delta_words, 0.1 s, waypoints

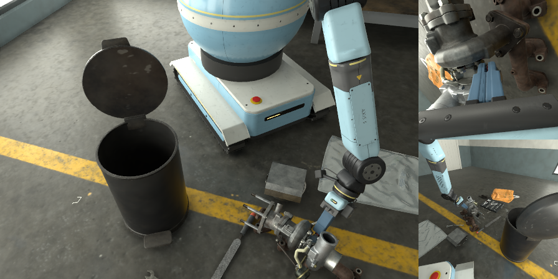R 277 855 461, -44 81 -38, 62 59 53, 3. Camera 1038, -4 72 70, 100 5 0

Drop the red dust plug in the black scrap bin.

R right 2 up 1 away 1 tipaway 0 open 3
